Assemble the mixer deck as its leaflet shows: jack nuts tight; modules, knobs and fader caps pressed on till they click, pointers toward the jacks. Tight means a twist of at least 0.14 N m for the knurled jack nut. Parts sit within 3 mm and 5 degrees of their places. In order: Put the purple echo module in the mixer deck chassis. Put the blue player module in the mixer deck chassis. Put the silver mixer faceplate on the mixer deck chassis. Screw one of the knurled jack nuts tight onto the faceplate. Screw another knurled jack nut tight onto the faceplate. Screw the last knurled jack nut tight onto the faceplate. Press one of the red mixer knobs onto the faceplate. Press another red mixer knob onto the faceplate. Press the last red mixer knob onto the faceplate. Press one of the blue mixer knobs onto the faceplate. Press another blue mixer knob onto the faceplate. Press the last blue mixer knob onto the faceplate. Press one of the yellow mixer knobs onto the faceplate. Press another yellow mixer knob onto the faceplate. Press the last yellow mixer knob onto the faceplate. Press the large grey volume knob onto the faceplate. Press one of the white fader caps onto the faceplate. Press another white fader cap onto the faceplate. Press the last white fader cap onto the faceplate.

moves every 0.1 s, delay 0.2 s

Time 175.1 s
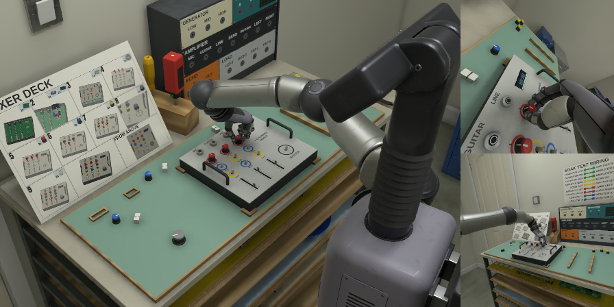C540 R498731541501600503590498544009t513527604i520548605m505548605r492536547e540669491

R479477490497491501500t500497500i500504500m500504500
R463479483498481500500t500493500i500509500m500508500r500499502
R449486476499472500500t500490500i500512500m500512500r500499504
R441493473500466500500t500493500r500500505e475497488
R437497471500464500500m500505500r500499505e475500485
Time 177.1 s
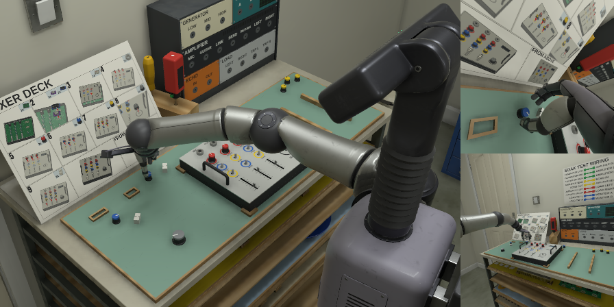C540 R440735515500600500495500600036t513515604i520564606m505564606r492534555e514674472

hold
R502507499500499500500t500505500i500494500m500495500
R502514498
R502516499t500505500i500494500m500494500
R501511499t500504500i500494500m500494500
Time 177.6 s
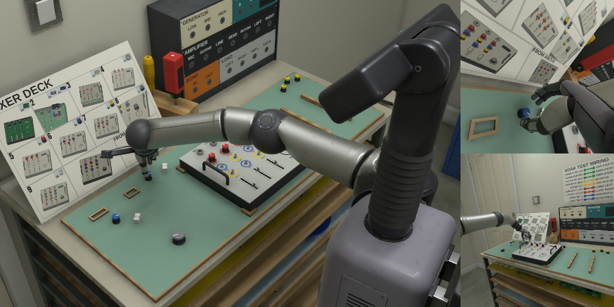C540 R440736515500600500495500600034t513516604i520562606m505562606r492534555e513674472

R501505499t500504500i500494500m500494500
Rt500504500i500494500m500494500
Rt500504500i500494500m500494500
Rt499504500i500494500m500494500
Rt499505500i499493500m500494500
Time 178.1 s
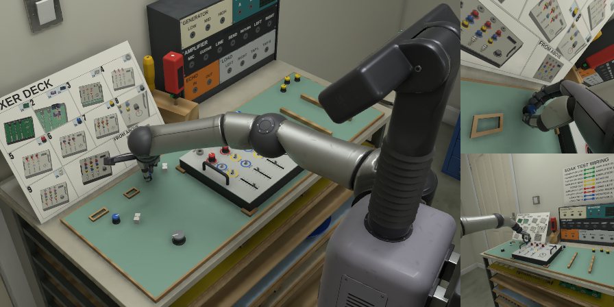C540 R441740515500600500494500600017t513523605i520552606m505553606r492534555e513677471

Rt500501499i499495499m500498499
Rt501505498i499497498m500497498
Rt501511497i499496498m500496497r500500498
Rt501513497
Rt501510498m500497499r500500497
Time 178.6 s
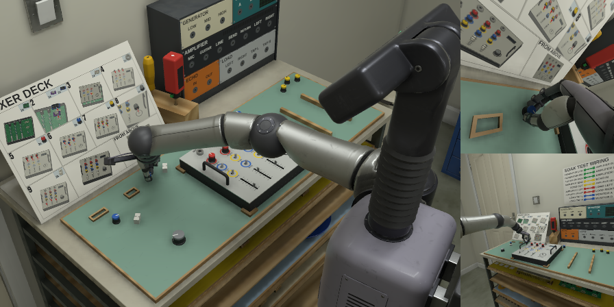C540 R441740515500600500494500600011t513524605i520547606m505548606r492534555e513677471

R501494499t501512496i498494497m500495497
R502486499t501513496i498492497m499493497r500500498e505493506
R506474500500495500500t501514496r500500498e517483519
R514462500500487500500t501514495r500500498
R524458502500476500500t501515495m500494497r500500498
